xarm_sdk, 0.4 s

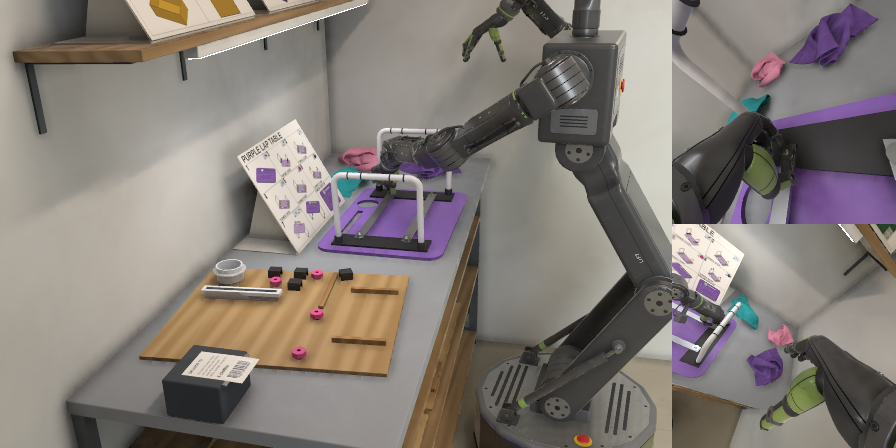R 353 -346 410, -1 0 -100, 100 -1 -1, 96, tips 15 -12 123, 21 106 124, 4 106 125, -13 107 122, -28 104 102. L 584 -102 20, 7 -10 -99, -59 80 -12, 8, tips 18 -30 107, 18 -63 108, 7 -44 65, -10 -42 57, -21 -41 52. Base. Camera -176 1846 742, 41 -84 -36, -91 -42 -5
right.set_servo_cartesian([352.9, -345.6, 410.0, -179.6, 0.0, 89.7])
right.set_gripper_position(850)
right.move_thumb(15.0, -12.1, 123.1)
right.move_index(21.1, 105.7, 124.2)
right.move_middle(4.0, 106.3, 125.3)
right.move_ring(-12.5, 106.7, 121.6)
right.move_little(-28.1, 104.4, 102.2)
left.set_servo_cartesian([584.5, -102.2, 20.1, -172.8, 0.0, -143.3])
left.set_gripper_position(72)
left.move_thumb(17.6, -30.2, 106.6)
left.move_index(17.7, -62.5, 108.3)
left.move_middle(6.7, -44.1, 64.9)
left.move_ring(-9.8, -42.2, 57.2)
left.move_little(-21.3, -40.9, 52.2)
base.move(0.0, 0.0, 0.0)

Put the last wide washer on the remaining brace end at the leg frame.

right.set_servo_cartesian([352.8, -345.6, 410.0, -179.5, 0.1, 89.6])
right.move_thumb(14.9, -12.0, 123.1)
right.move_index(21.1, 105.6, 124.3)
right.move_ring(-12.6, 106.7, 121.6)
left.set_servo_cartesian([584.5, -102.6, 20.2, -172.8, 0.0, -143.3])
left.set_gripper_position(52)
left.move_thumb(17.6, -30.2, 106.1)
left.move_index(18.2, -60.5, 107.8)
left.move_middle(6.7, -44.1, 64.8)
left.move_ring(-10.0, -41.5, 57.8)
left.move_little(-21.0, -40.9, 52.2)
base.move(0.1, 0.0, 0.0)
